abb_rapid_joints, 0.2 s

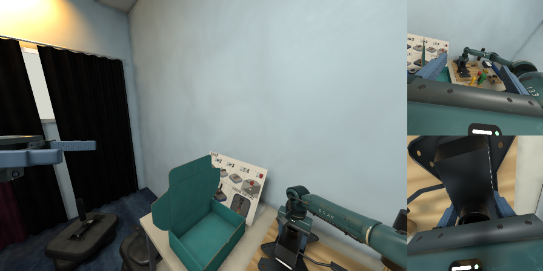R joints 65 49 -72 62 -104 83 -119, 543 -410 64, -2 -1 -100, 76 65 -2, 68. L joints 43 54 7 116 -53 71 -11, 378 206 531, 25 -97 -7, -95 -25 16, 110. Torso joints 433. Base. Head -5 13. Camera 124 -9 613, 97 -8 -23, -9 -100 0
T_ROB_R: MoveAbsJ [65.4,48.6,-72.4,61.8,-103.8,82.6,-119.0], vmax, fine, tool0;
T_ROB_R: g_MoveTo 67.9;
T_ROB_L: MoveAbsJ [42.9,53.5,7.2,116.2,-53.4,71.4,-11.4], vmax, fine, tool0;
T_ROB_L: g_MoveTo 110.0;
Set_torso [432.8];
Set_base [0.0,0.0,0.0];
Set_head [-4.9,13.1];

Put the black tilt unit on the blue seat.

T_ROB_R: MoveAbsJ [66.5,52.6,-71.1,71.1,-103.5,86.8,-101.1], vmax, fine, tool0;
T_ROB_R: g_MoveTo 58.6;
T_ROB_L: MoveAbsJ [42.3,53.6,7.9,116.4,-53.2,71.5,-11.5], vmax, fine, tool0;
Set_base [0.1,0.0,0.0];
